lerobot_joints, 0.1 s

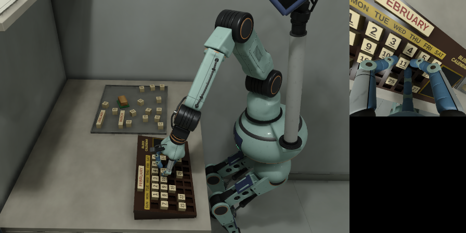R joints -43 24 107 -38 35 163, 399 311 62, 30 -4 -95, -2 -100 4, 24, tips 0 -32 146, 11 7 147, -12 7 147. Torso joints 198. Base. Camera 443 1186 960, -7 -80 -60, -100 7 2
{"j1.pos": -43.0, "j2.pos": 24.3, "j3.pos": 107.4, "j4.pos": -37.7, "j5.pos": 34.9, "j6.pos": 163.1, "grip.pos": 17, "thumb_x.pos": 0.0, "thumb_y.pos": -31.8, "thumb_z.pos": 145.8, "index_x.pos": 11.4, "index_y.pos": 7.3, "index_z.pos": 147.1, "middle_x.pos": -11.9, "middle_y.pos": 7.1, "middle_z.pos": 146.9, "t1.pos": 198.3, "forward.pos": 0.0, "left.pos": 0.0, "turn_left.pos": 0.0}

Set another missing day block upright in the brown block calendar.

{"j1.pos": -43.1, "j2.pos": 24.4, "j3.pos": 107.3, "j4.pos": -37.7, "j5.pos": 34.9, "j6.pos": 163.1, "grip.pos": 21, "thumb_x.pos": 0.0, "thumb_y.pos": -40.8, "thumb_z.pos": 147.8, "index_x.pos": 12.4, "index_y.pos": 7.3, "index_z.pos": 147.1, "middle_x.pos": -12.9, "middle_y.pos": 7.1, "middle_z.pos": 146.9, "t1.pos": 198.2, "forward.pos": -0.1, "left.pos": 0.2, "turn_left.pos": 0.0}
